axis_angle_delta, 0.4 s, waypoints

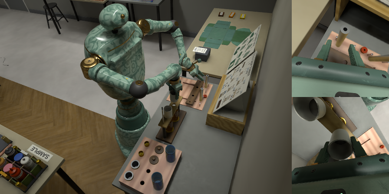R 404 47 265, -1 -1 -100, -92 40 0, 53. L 434 464 107, 66 26 -71, 36 -93 0, 46. Base. Camera 866 -772 1234, -46 53 -72, 82 56 -11

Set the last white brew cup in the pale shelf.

right position: 0.1 -0.1 -1.8; rotation: 0.49 -0.86 0.14 0.4; gripper: 4.7
left position: 0.0 0.0 0.0
base: 0.0 0.0 0.0
